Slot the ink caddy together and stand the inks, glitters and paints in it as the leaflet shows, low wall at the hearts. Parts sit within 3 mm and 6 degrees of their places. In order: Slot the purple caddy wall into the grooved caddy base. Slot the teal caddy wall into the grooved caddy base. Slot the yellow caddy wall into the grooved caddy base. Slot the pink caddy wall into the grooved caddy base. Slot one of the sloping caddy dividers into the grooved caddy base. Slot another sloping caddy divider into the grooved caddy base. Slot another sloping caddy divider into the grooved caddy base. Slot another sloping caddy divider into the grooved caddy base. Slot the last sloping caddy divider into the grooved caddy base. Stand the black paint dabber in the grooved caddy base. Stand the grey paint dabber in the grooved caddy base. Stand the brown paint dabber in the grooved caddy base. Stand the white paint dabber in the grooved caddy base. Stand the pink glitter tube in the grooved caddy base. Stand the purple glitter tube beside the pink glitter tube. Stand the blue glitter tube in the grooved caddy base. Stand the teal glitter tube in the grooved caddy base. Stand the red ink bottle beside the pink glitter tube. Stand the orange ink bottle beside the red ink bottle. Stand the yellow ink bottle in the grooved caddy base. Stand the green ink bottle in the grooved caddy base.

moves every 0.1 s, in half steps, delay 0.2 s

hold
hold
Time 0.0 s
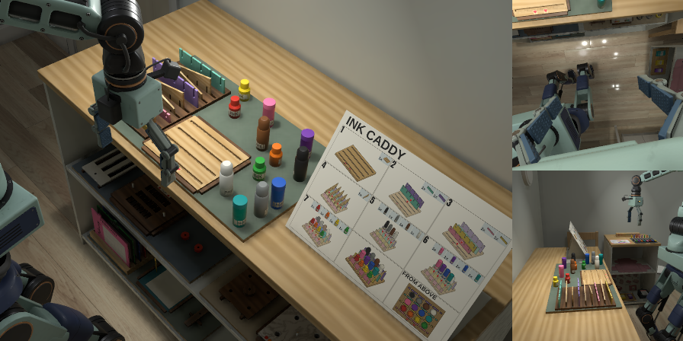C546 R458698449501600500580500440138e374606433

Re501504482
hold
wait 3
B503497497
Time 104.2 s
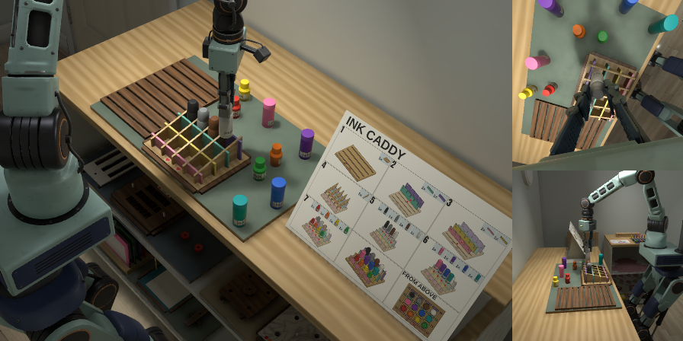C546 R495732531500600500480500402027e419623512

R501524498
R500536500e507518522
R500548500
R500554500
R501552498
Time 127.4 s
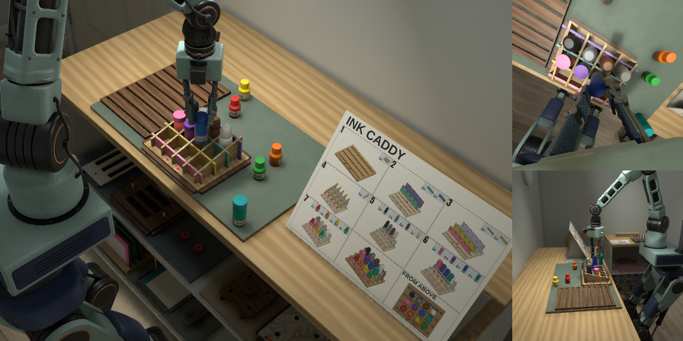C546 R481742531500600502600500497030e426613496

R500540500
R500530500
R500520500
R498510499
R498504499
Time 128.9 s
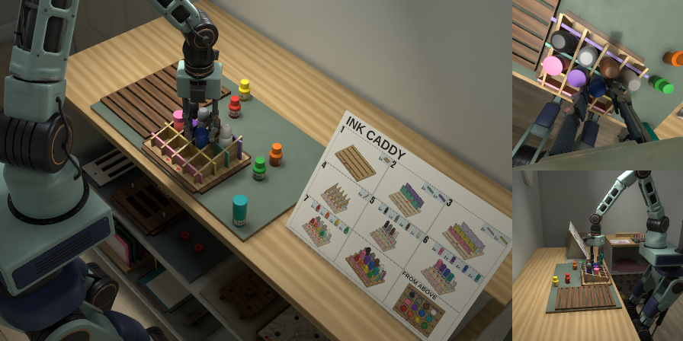C546 R481750531501600501600499497037e427615498

R525432450499500502503e489474444
R536464426
R545496410499500502505
R546518406
R544526407
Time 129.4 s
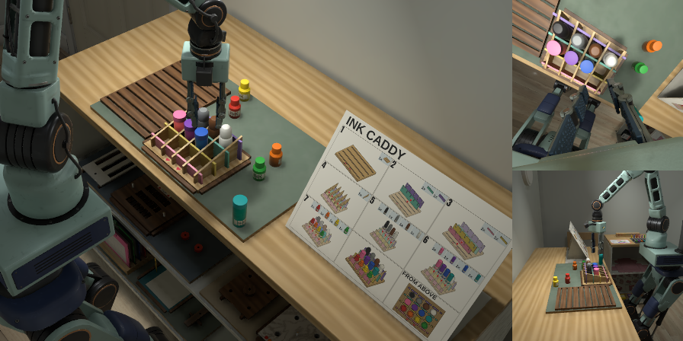C546 R487734518501600502600500497042e427609485

R544530407
R543532407498500499500
R543536409e548516509
R539536420498500499503
R529534440
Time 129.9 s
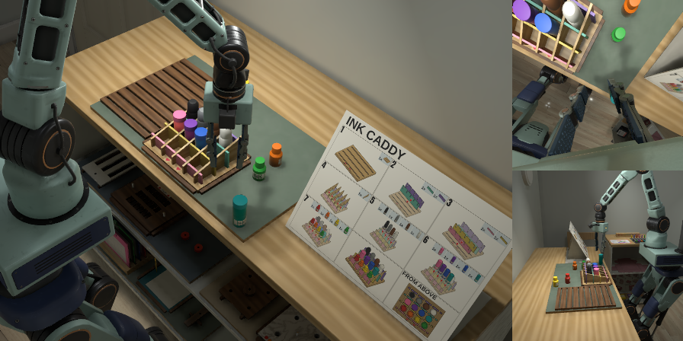C546 R499742492500600502600500497043e438611484

R519526462
R508512486
hold
hold
hold
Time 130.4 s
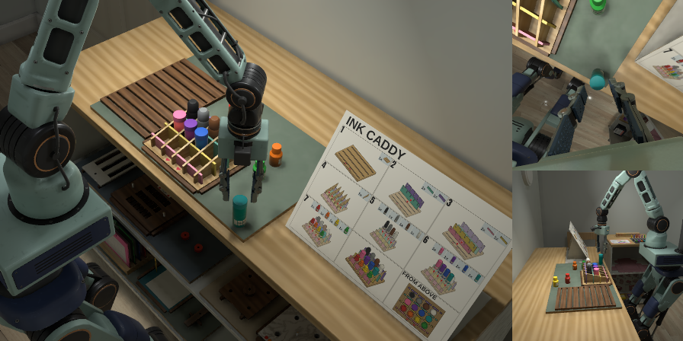C546 R505748480500600501600500497046e445614485

hold
hold
R501520498
R501538498498500499500
R500538500
R500524500
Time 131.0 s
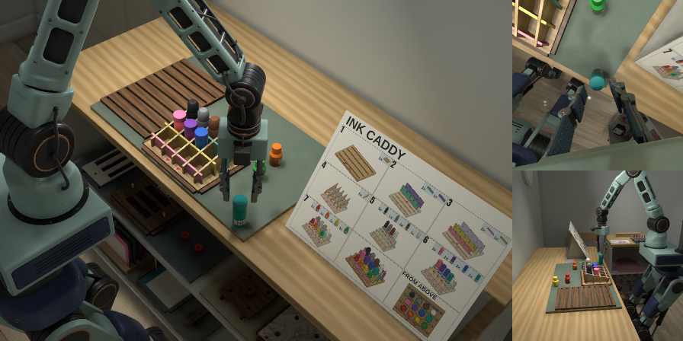C546 R505751480500600501600500497046e448616486

R500512500
hold
hold
R500498500500500500460
R500498500500500500460
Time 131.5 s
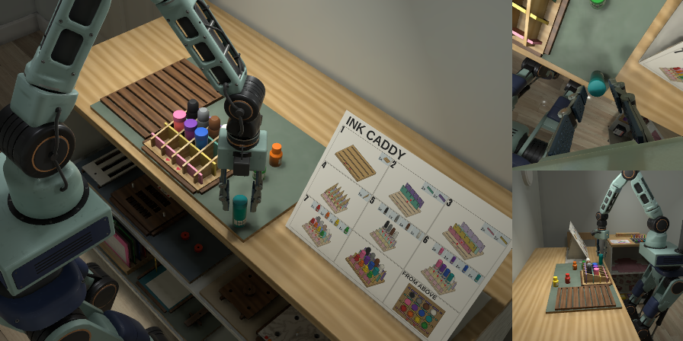C546 R505756480501600500600499497046e450617487

R500500500500500500460
R500500500500500500462
hold
hold
R500496500
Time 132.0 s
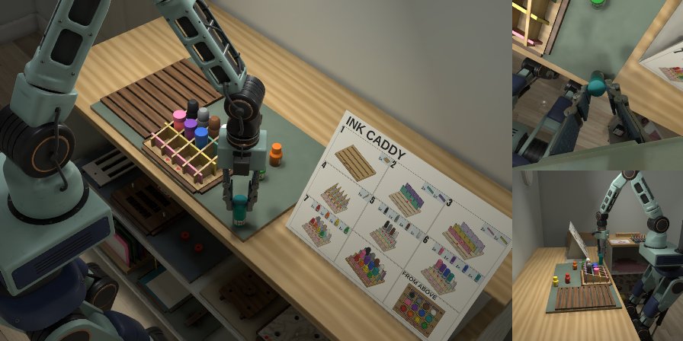C546 R505756480501600500600500497030e450617487

R499470502
R496442509
R489426530
R481426551
R472442569e443480493
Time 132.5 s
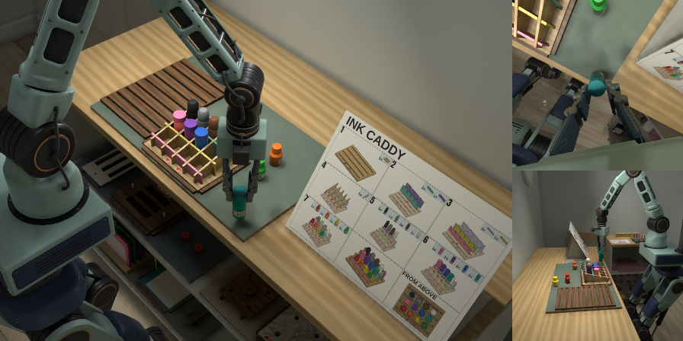C546 R504745483501600501600499497030e442612484

R467462582e454490504
R465480592e466496511
R462490595e474500518
R460498594
R464502591
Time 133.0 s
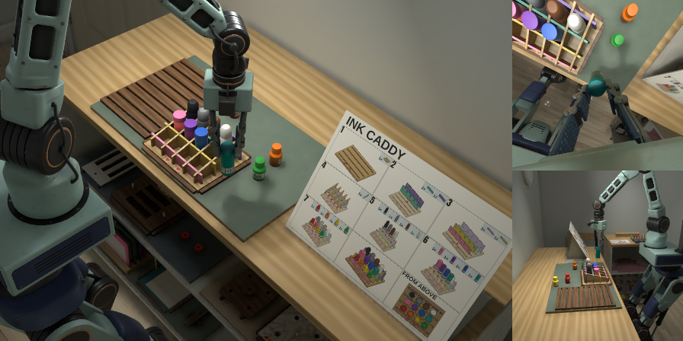C546 R495735506501600500600499497030e430609485

R470510574
R478514552
R490510526
hold
R500500500
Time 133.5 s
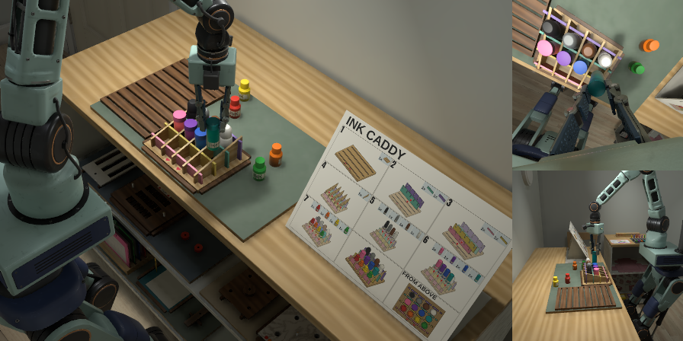C546 R488737523500600500600500497030e427611492

hold
hold
R501504498502500501500
R501510498
R501518498
R500524500
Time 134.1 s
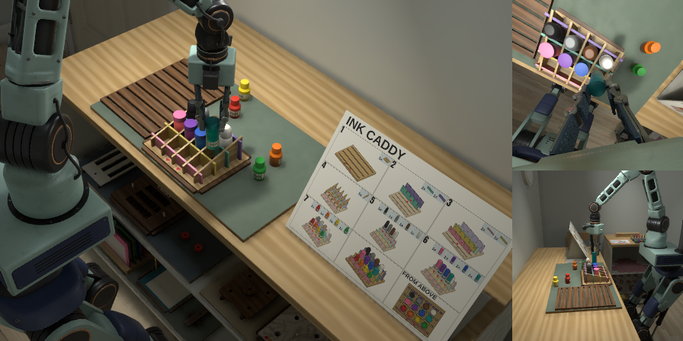C546 R488738523500600501600500497030e428612492

R500532500
R500538500
R500542500
R500540500
R500530500
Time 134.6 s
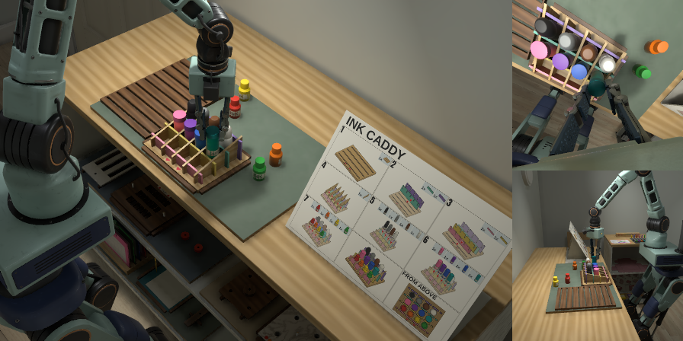C546 R488747523500600501600500497030e432615497

R500520500e505510515
R498510499
hold
hold
R500502500500500500510
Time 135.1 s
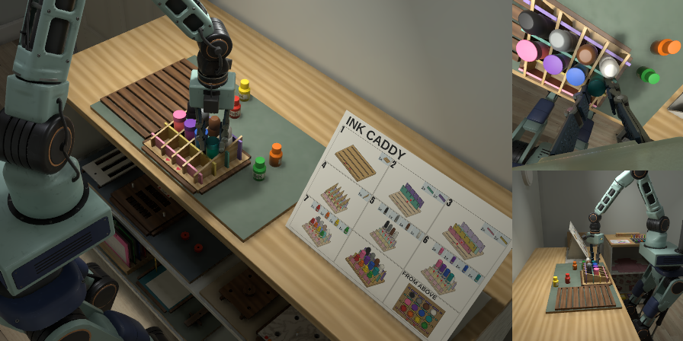C546 R488753523500600501600500497030e433617500

R500502500500500500507
hold
hold
R500480500
R500448500
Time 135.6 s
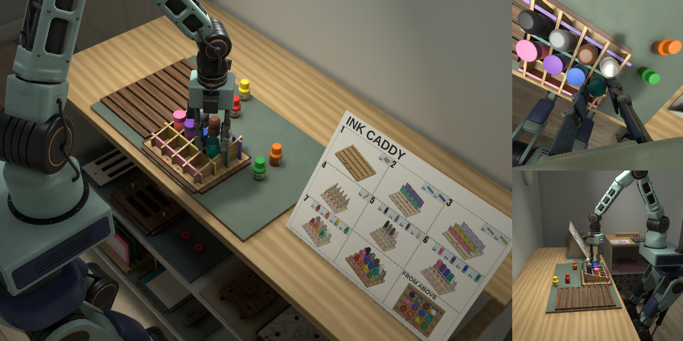C546 R487753523500600501600500497037e433617500

R500418504
R503404510500502500500
R510426536499512502500
R517474573499528502500
R523514598497538501500e505544583
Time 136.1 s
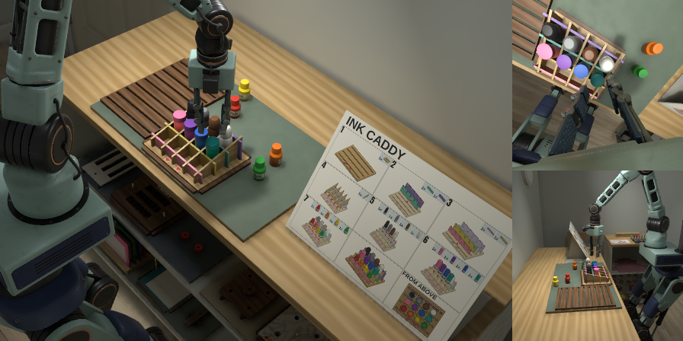C546 R488735525500600502600500495037e427611491

R523534603500540500500e510558593
R524542601501540498500
R524544601501540498500
R524544601502540501500
R524544601502540501500
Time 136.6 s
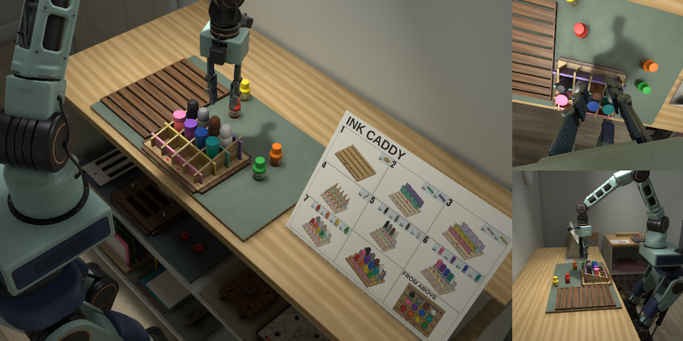C546 R494740550500600501592500461037e430627514

R521544587503534499500
R514546565503526499500
R509534538503516499500
R504516517503508499500
hold
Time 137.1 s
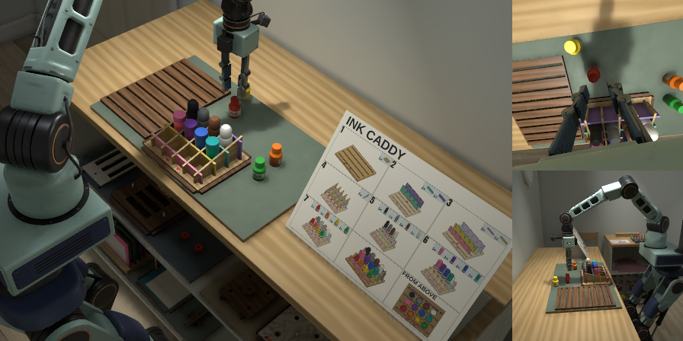C546 R499752573499600500576501435037e435644528

hold
R500518500
R499534502501500498500
R500534500e497518514
R498522499
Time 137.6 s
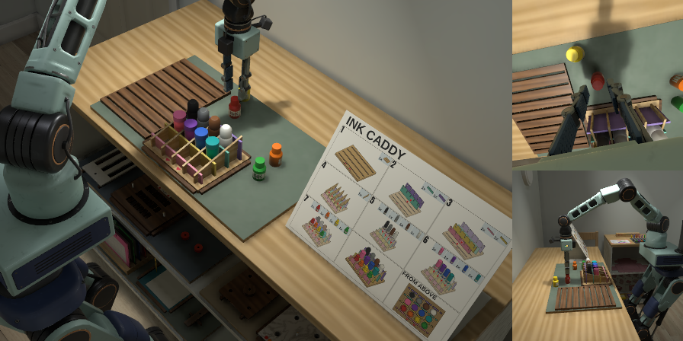C546 R499755574500600501574501433037e435645529

R500512500
hold
hold
R500498500500500500463
hold
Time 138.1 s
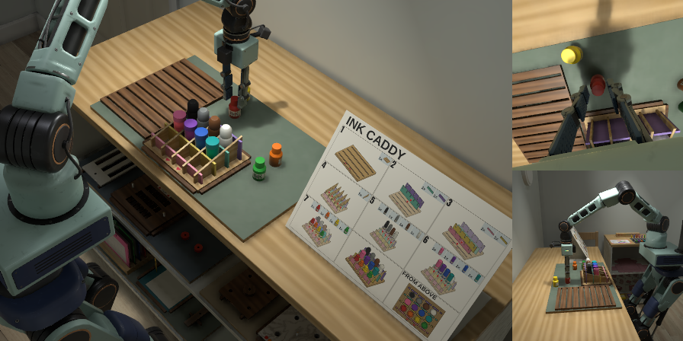C546 R499760574501600502574500433037e435647530

hold
hold
hold
hold
R500496500
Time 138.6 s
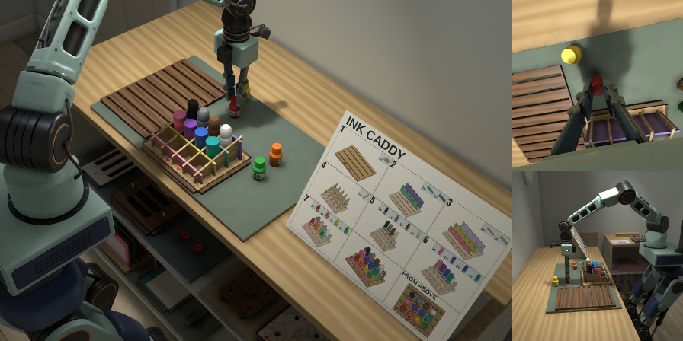C546 R499760574501600502574500433022e435647530

R498472499
R495442496
R484422485
R471414474
R458420465
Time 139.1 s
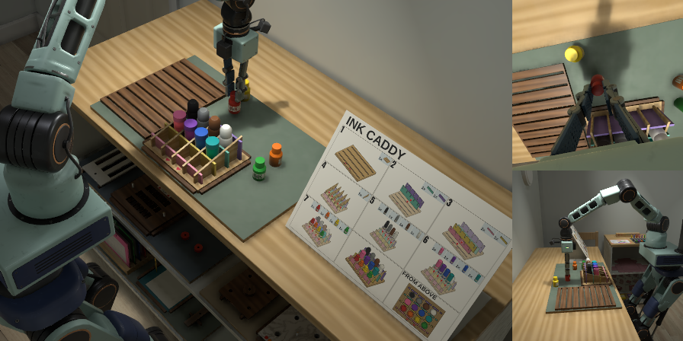C546 R498751573501600502574500433022e432640526

R449430455
R441442448e450440447
R434450443e449444442
R432456442e454446436
R433460440497498501500
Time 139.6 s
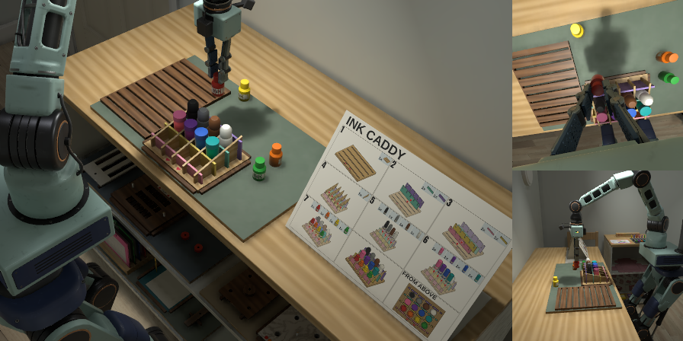C546 R485732562501600502574501433022e419622511

R430466437
R429476439
R432502442
R443534448
R463568469
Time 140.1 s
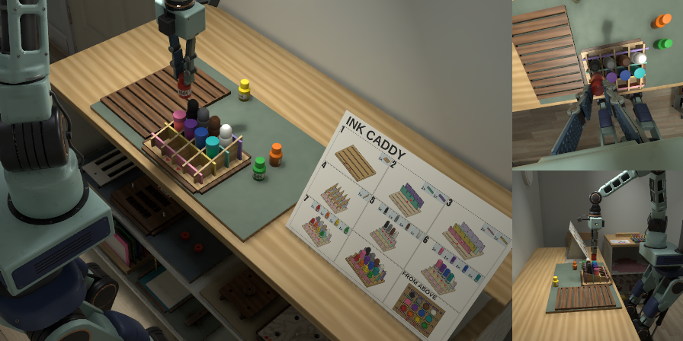C546 R466723545501600502575501434022e410609488

R483586487e494522551
R497578497e496526561
R501556498e503520544
R501530498
hold
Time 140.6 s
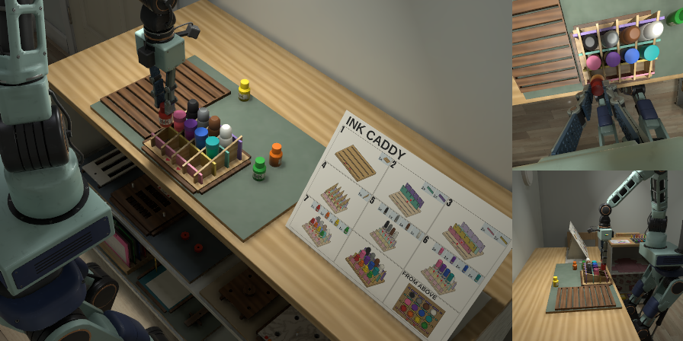C546 R459742539501600501575500434022e410613497

hold
hold
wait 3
R499500502
hold
hold
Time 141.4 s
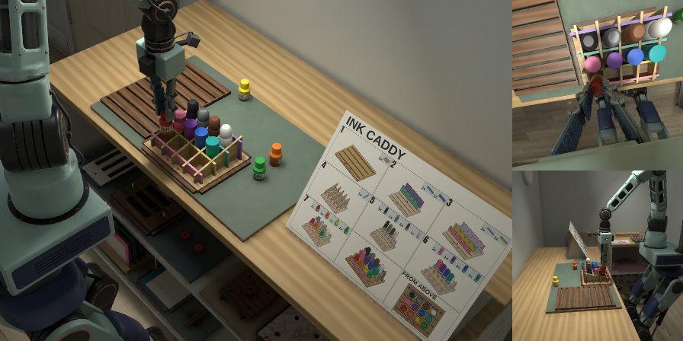C546 R459744539501600501575500434022e410613498

hold
R499504502
R499510502501500503500
R499516502
R500522500
R500526500
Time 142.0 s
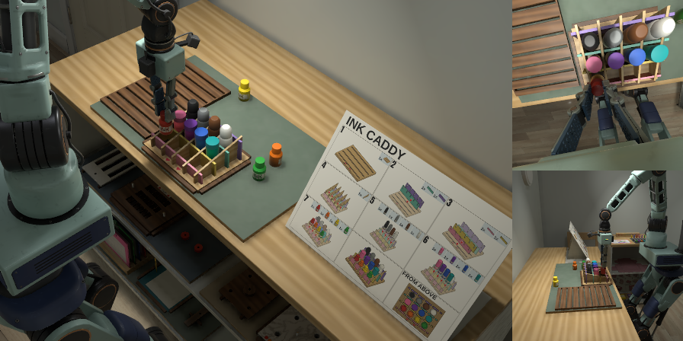C546 R459746540500600502575501434022e411614499

R500530500
R501532498
R500530500
R500524500
R500518500
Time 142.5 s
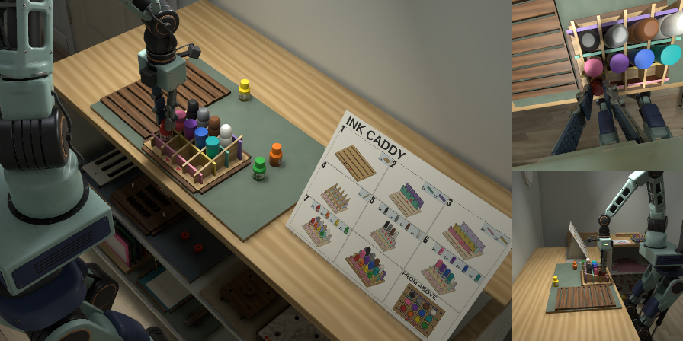C546 R459754540500600502575501434022e413618505

hold
R500502500
hold
hold
R500502500500500500510
R500502500500500500507
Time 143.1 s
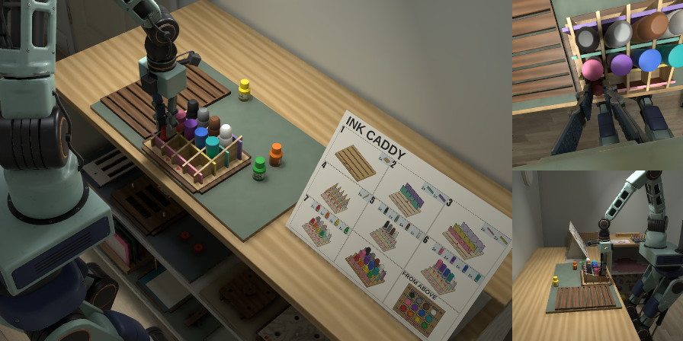C546 R459757540500600502575501434022e414619507

hold
hold
R500484500
R502456501
R511432500500498500500
